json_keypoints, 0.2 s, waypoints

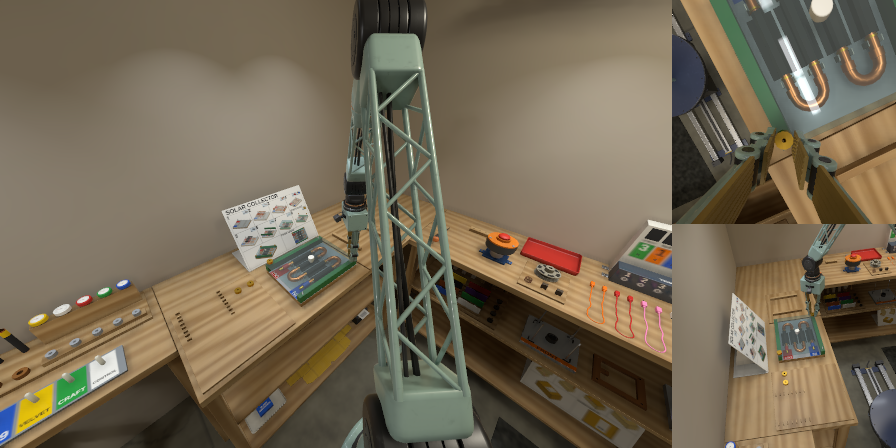R 560 -475 91, 0 0 -100, 82 -57 0, 26. Base. Camera 43 147 759, 60 -60 -53, -71 -71 0
{"arm": {"points": [560.0, -475.3, 211.4, 540.8, -462.1, 91.4, 579.1, -488.3, 91.3]}, "base": [0.0, 0.0, 0.000]}

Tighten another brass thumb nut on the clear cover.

{"arm": {"points": [560.2, -475.5, 210.5, 554.6, -467.1, 90.5, 565.9, -483.6, 90.5]}}
